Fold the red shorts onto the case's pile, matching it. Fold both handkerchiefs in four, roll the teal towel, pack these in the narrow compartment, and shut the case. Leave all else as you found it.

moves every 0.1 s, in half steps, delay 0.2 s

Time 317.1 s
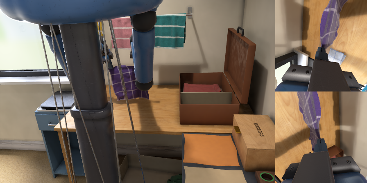C523 R491617642499588547514454588002e500611550 L444617649516589543486546412001e409612564

hold
hold
hold
hold
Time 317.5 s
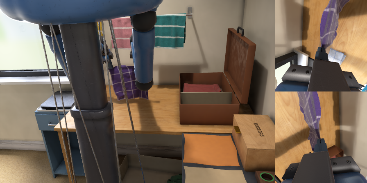C523 R491617642499588547514454588002e500611550 L444617649516589543486546412001e409612564

hold
hold
hold
hold
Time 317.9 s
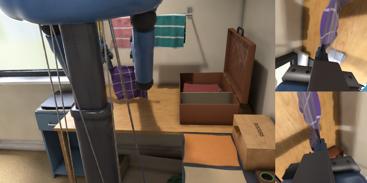C523 R491617642499589547514454588002e500611550 L444617649516589543486546412001e409612564

hold
hold
hold
hold
hold
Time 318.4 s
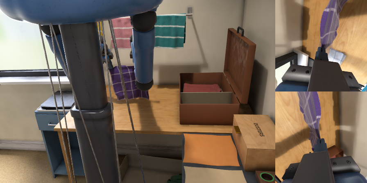C523 R491617642499589547514454588002e500611550 L444617649516589543486546412001e409612564

hold
hold
hold
hold
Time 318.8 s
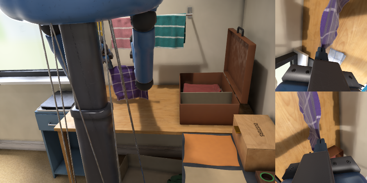C523 R491617642499588547514454588002e500611550 L444617649516589543486546412001e409612564

R502518496498502501500 L497516497498498501500
R501534494496502501500 L499532493497498503500
R501536489 L498538488497500503500
R499532483497500500500 L496536483497500503500
R496532477496500501500 L495532478
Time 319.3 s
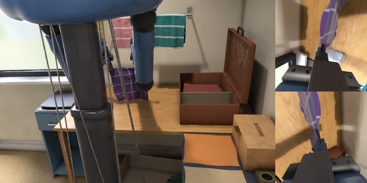C523 R491622640498589545515456589002e501612547 L444623648515589542486544411001e409613561

R495532473 L493530472496498501500
R496530470497500500500 L493530470
R496532467497500500500 L493532467496500501500
R496532464496500501500 L493532464
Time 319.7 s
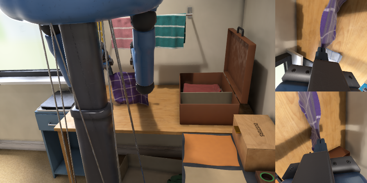C523 R490629635498590543515458589002e501614540 L443629643515590540486542410001e406615555

R495532463 L492532462497500503500
R494532461497500500500 L491532461497498503500
R494534461494500499500 L491534461496498501500
R495532463 L492534462
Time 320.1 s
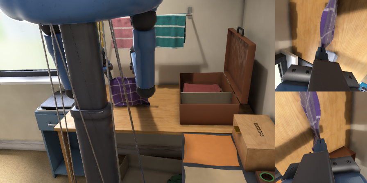C523 R489636627497591541515460590002e502616532 L441636635514591538485540409001e403616547

R495532463497500500500 L493532464496500501500
R495530463496500501500 L493530464496500501500
R495530465496502501500 L492530465496500501500
R496530467494500499500 L492530465494498502500
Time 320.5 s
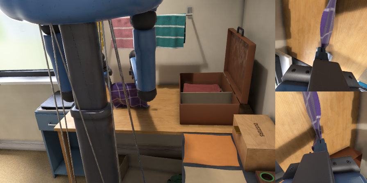C523 R488642620497592538515463592002e503617524 L440643627514592535485537408001e400617539

R496528467494500499500 L493528467
R495530465494500499500 L493528467496500501500
R495530465496500501500 L493530467494500502500
R496530467496500501500 L493530467494500502500
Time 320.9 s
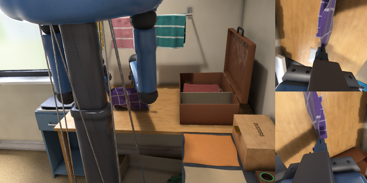C523 R487649613497594535515466593002e504617518 L439649620514594532485534407001e397617533

R496528467494500499500 L493528467496500501500
R495528465493500501500 L492528465496498501500
R495528465 L492528465494498502500
R495530465493500501500 L492530465494500502500
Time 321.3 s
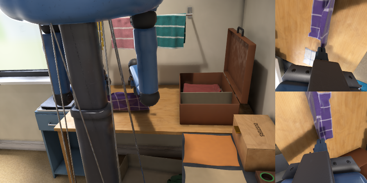C523 R485655606496595531516470594002e506617512 L438655613513595529485531406001e393617528

R495530465493500501500 L492530465493500501500
R495530465493500501500 L492530465491500502500
R496530464491500502500 L493530464491500502500
R495528463491500502500 L493528464491500502500
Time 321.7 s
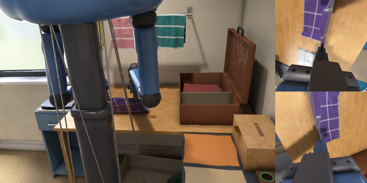C523 R484661599495596527516474595002e507616506 L437661606513596524484526405001e391616523

R494528461492500499500 L491528461493498504500
R494526458492500499500 L491526458493498504500
R495524457491500502500 L493524457493500501500
R493522454491500502500 L491522455493500501500
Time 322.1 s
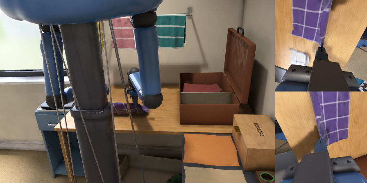C523 R483666591495598521516480597002e509616502 L435667598511598519485520403001e388615519

R493520457493500501500 L490520456491500502500
R497514471 L493512472
hold
hold
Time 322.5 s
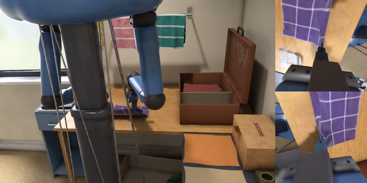C523 R482670583494598517516484597002e511614497 L434671590511598514484516403001e384614515

hold
hold
L499500498
R502498499 L498498501
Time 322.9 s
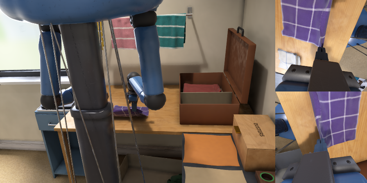C523 R482671583494598517516484597002e511614497 L434671590511598514484516402001e384614515

R504492507502502499500 L500492510503500500500
R504486517 L504486520506500501500
R505484519503502497500 L502482524
R505482522504502499500 L502482524503502500500
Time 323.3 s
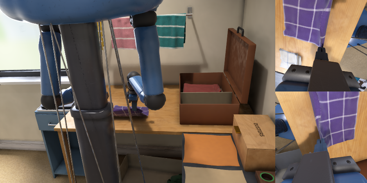C523 R482669584494598518517483597002e511615498 L435669592511598516484518403001e385614516

R505484522504502499500 L503484526504502499500
R506486523504502499500 L503486526506502501500
R508488525504500499500 L505488527506502501500
R507490528504500499500 L506490532
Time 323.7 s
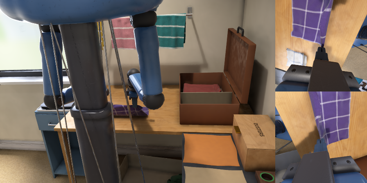C523 R483665589495598521518480596002e510615501 L435665598512598519483521404001e387615519

R507492530503502497500 L507492533503500500500
R508494532503502497500 L505494535504502499500
R508496532504502499500 L505496535506502501500
R509498529504502499500 L507498533506500501500
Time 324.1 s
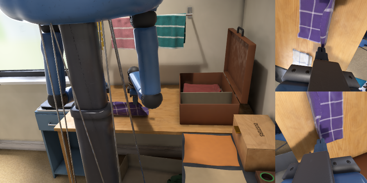C523 R485664597496597525519476595002e508616505 L437663606513597522482524405001e391616523

R507502528504502499500 L507502530504500499500
R507506528504502499500 L506506529504502499500
R507508528504502499500 L504510530
R506510526504502499500 L504512530503500500500
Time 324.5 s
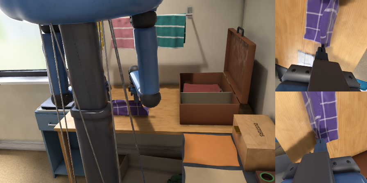C523 R486664602496596527520474594002e506617509 L438664612514596525481527406001e393617527

R506512526 L506512529506500501500
R506512526503500497500 L505512527506502501500
R506512526 L506512529
R508514525504502499500 L505514527503502500500
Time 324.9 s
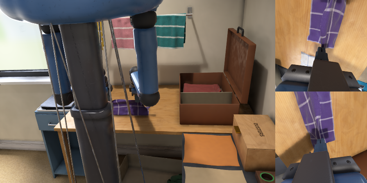C523 R487667609498595530520471594002e505617513 L440667619514595527480530407001e396617531

R508514525 L505516527
R506516523 L503516526503500500500
R506520523502502499500 L505518525503500500500
R505520522503502497500 L505520525503500500500
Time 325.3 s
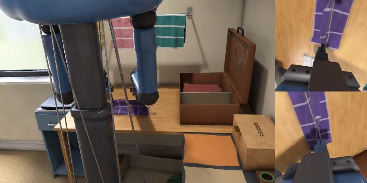C523 R488671615498595532521469593002e504617517 L441670625515595529480531407001e398617536

R505520522504502499500 L505520525503502500500
R507520521 L504520523503502500500
R508520522 L505520525
R505520522502502499500 L504522523503500500500
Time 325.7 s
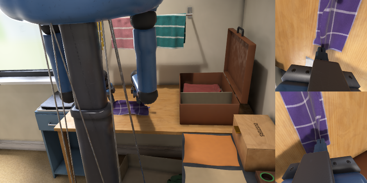C523 R489674619499594534522467592002e504617520 L442674630515594530479533408001e400617540

R504522520 L504522523
R504522520502500499500 L502522522
R506524516 L503524519
R504526515 L502524514
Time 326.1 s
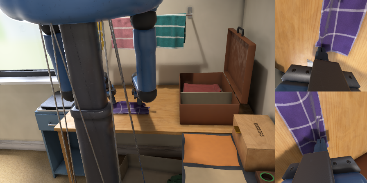C523 R490679624499594534522467592002e503617525 L443679635516594531479534408001e402617544

R503526510 L500526510
R504524505 L499526506
R503514500
L499504498
